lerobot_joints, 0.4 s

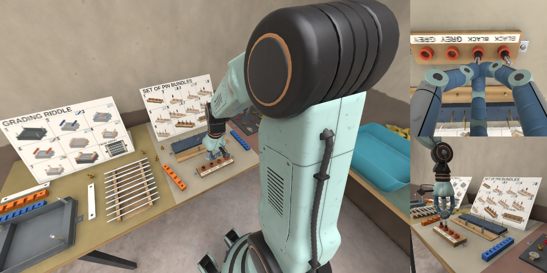R joints 20 7 124 8 39 -75, 344 -123 89, 3 2 -100, 65 76 3, 0, tips 0 -6 146, 7 4 146, -7 4 146. Torso joints 237. Base. Camera 38 160 638, 56 -44 -71, -62 -79 0
{"j1.pos": 20.3, "j2.pos": 7.2, "j3.pos": 123.7, "j4.pos": 7.7, "j5.pos": 39.4, "j6.pos": -75.5, "grip.pos": 0, "thumb_x.pos": 0.0, "thumb_y.pos": -6.3, "thumb_z.pos": 145.9, "index_x.pos": 6.8, "index_y.pos": 3.9, "index_z.pos": 146.2, "middle_x.pos": -6.9, "middle_y.pos": 3.8, "middle_z.pos": 146.5, "t1.pos": 237.5, "forward.pos": 0.0, "left.pos": 0.0, "turn_left.pos": 0.0}

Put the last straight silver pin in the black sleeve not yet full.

{"j1.pos": 20.2, "j2.pos": 8.4, "j3.pos": 124.4, "j4.pos": 8.0, "j5.pos": 37.4, "j6.pos": -75.9, "grip.pos": 0, "thumb_x.pos": 0.0, "thumb_y.pos": -1.4, "thumb_z.pos": 143.4, "index_x.pos": 0.0, "index_y.pos": 0.8, "index_z.pos": 142.6, "middle_x.pos": 0.1, "middle_y.pos": 0.5, "middle_z.pos": 142.5, "t1.pos": 237.5, "forward.pos": 0.0, "left.pos": 0.0, "turn_left.pos": 0.0}
